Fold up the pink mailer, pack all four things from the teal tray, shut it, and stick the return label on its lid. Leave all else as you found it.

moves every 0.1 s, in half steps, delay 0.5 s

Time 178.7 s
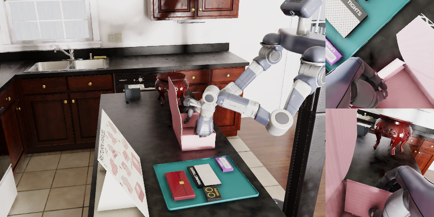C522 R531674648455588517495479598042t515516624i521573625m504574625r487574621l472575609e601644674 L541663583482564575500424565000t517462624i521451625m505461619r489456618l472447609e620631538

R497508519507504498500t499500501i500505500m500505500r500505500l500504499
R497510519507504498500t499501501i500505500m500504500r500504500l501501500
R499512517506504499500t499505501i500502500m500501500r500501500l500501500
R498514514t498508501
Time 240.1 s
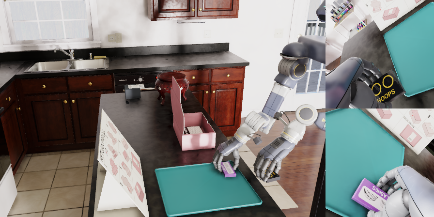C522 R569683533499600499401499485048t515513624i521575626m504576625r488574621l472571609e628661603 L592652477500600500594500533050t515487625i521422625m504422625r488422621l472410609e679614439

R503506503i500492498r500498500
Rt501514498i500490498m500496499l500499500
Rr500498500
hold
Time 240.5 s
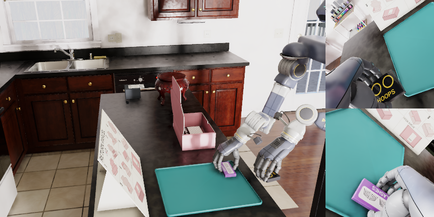C522 R569682533499600499401499484046t515514624i521574626m504576625r488575622l472571609e628661603 L592651477500600500594500533050t515487625i521422625m504422625r488422621l472410609e679614439

hold
R503500503
R503494503
R502484501
R502472501
R503452503e474486494
R502434501e462480489
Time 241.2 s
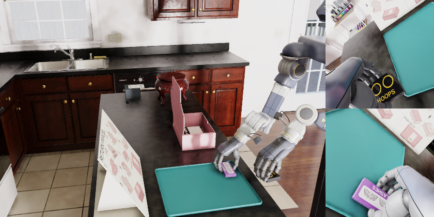C522 R569683533500600500401500484043t515516624i521574625m504574625r488574622l472570609e628661603 L592651477500600500594500533050t515487625i521422625m504422625r488422621l472410609e679614439

R500420503500498500500
R502412507500496500500
R507418526500494500500
R513432550500494500500
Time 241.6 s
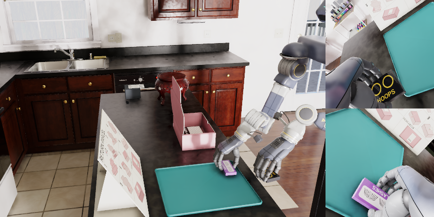C522 R569678533500600500401500484043t515516624i521574625m504574625r488574622l472570609e625660602 L592652477500600500594500533050t515487625i521422625m504422625r488422621l472410609e679614439

R518458578500492500500
R523480600500488500500t500514498m500497500r500498499
R524492611500488500500
R526496613501490498500
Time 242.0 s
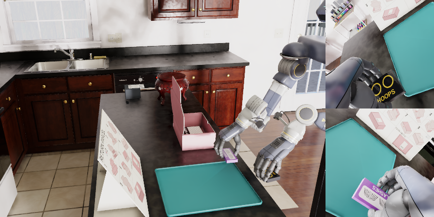C522 R569660534500600500402500482043t515516624i521574625m504574625r488574622l472570609e617655599 L592652477500600500594500533050t515487625i521422625m504422625r488422621l472410609e679614439

R525496607501490498500
R524496596500490500500
R519496573500492500500
R512498549
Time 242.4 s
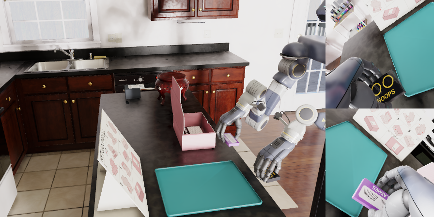C522 R574652552499600500403499475043t515516624i521574625m504574625r488574621l472570609e624660608 L592652477500600500594500533050t515487625i521422625m504422625r488422621l472410609e679614439

R505500525
hold
hold
hold
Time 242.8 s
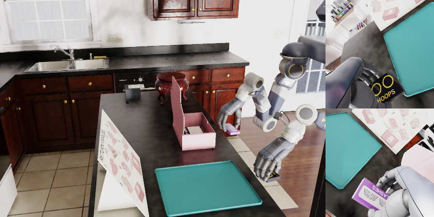C522 R579652574500600499405499468043t515516624i521574625m504574625r488574621l472570609e636664614 L592651477500600500594500533050t515487625i521422625m504422625r488422621l472410609e679614439

hold
hold
B500497499
B499489495
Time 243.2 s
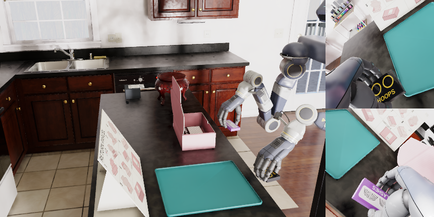C522 R580652579500600499406500467043t515516624i521574625m504574625r488574621l472570609e638664614 L592652477500600500594500533050t515487625i521422625m504422625r488422621l472410609e679614439

B497477490
R499500510 B496465485
B495455480
B493447476
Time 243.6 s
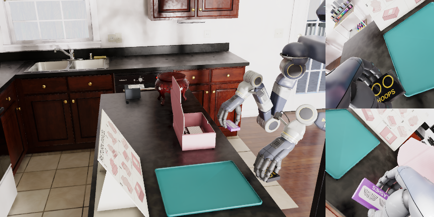C522 R580652579500600500406500467043t515516624i521574625m504574625r488574621l472570609e638664615 L592652477500600500594500533050t515487625i521422625m504422625r488422621l472410609e679614439

B492442474
R503498500500498500500 B492439473
R504498498 B493439472
B493441473
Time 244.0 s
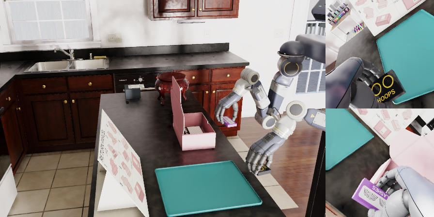C522 R577651598500600500404500471043t515516624i521574625m504574625r488574621l472570609e637664631 L585652495500600500596500529050t515487625i521422625m504422625r488422621l472410609e670614454

Rt499514498m500497499r500499500 Lt502488499m501503500r499501500 B493445475
B493451478
B495459482
B497469486
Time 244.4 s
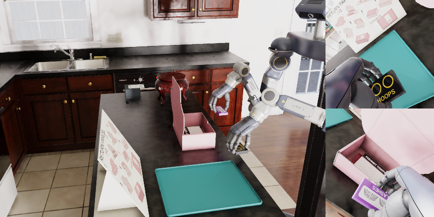C522 R575652630500600500403500478043t515516624i521574625m504574625r488574621l472570609e637664654 L576651527500600500598500522050t515487625i521422625m504422625r488422621l472410609e659614475

B498481491
B499493497
Lt499488498r500502500
hold
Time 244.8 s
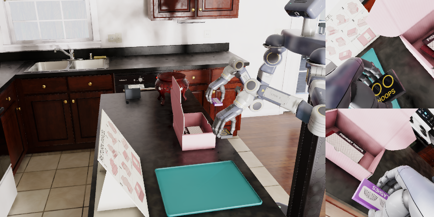C522 R576652665500600499401500485043t514516624i521573625m504574625r488574621l472570609e639664687 L568651563500600499599500514050t517487625i521422625m505422625r487422621l472410609e646614507

hold
hold
hold
R470500467 L502498504
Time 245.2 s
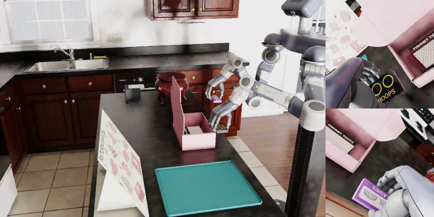C522 R576652671500600499401500487043t514516624i521573625m504574625r488574621l472570609e640664693 L566651569500600499599500513050t517487625i521422625m505422625r487422621l472410609e644614513

R439500423
R426498407
R426498407t502514498i499491499
R426498410499498502500
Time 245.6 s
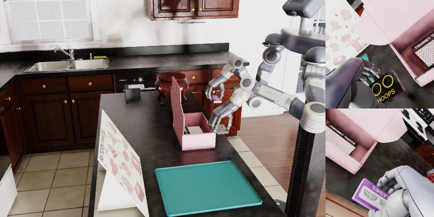C522 R576652670500600500401500487043t514516624i521573625m504574625r488574621l472570609e640664693 L567652568500600500599500513050t516487624i521422625m505422625r487422622l472410609e644614512

R428500414
R430510418
R433524424
R445542438
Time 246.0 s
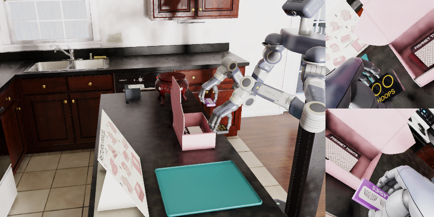C522 R561652652501600500401501487043t514516624i521574625m504574625r488574621l472570609e624659691 L566652568500600500599500513050t516487624i521422625m505422625r487422622l472410609e644614513

R458558457
R475568477
R489570491
R498560499
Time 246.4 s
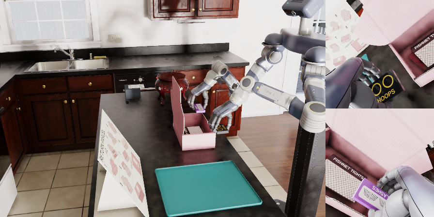C522 R547654636501600500401501486043t515516624i521574626m504574625r487574621l472570609e613653686 L567652568500600500599500513050t516487624i521422625m505422625r487422622l472410609e644614513

R502544501e514510509
R503528503 Lt499488499m500504499r501502500
R503516503t500511499i500493499
R502508501t500504500i500498500m500499500r500499500
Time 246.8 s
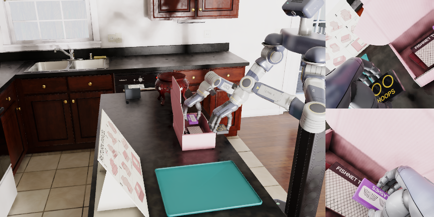C522 R538669627501600500401500486043t515516624i521574626m504574625r487574621l472570609e613653682 L566652568500600500599500513050t516487624i521422625m505422625r487422622l472410609e644614513

Rt500499500i500501500m500501500r500501500l500501500
R503500503t500498500i500502500m500502500r500503500l500503500
R503498503t500497500i500504500m500504500r500504500l500504500
R500496503t500496500i500505500m500505500r500505500l500505500
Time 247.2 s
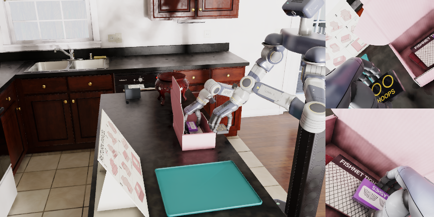C522 R538676627500600500401500486043t515516624i521574626m504574625r487574621l472570609e615654683 L567652568500600500599500513050t516487624i521422625m505422625r487422622l472410609e644614513

R500490503t500495500i500510500m500507500r500508500l501512500
R504466501t500497500i500507500r500506500l501510500
R507440504t500499500
R514428514i500500499l500504499
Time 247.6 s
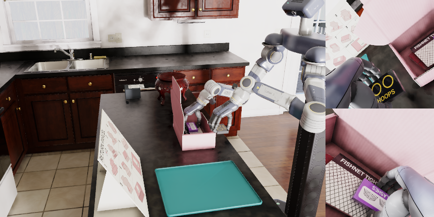C522 R538676627500600499401500486047t515513625i521575626m504576625r487576621l472572609e616655683 L567652568500600500599500513050t515487624i521422625m505422625r488422622l472410609e644614513

R518428528t500501500m500501500 L498498509
R520440551 L479498545
R522452573 L455498582500498500500
R523464592 L445500600e395492564
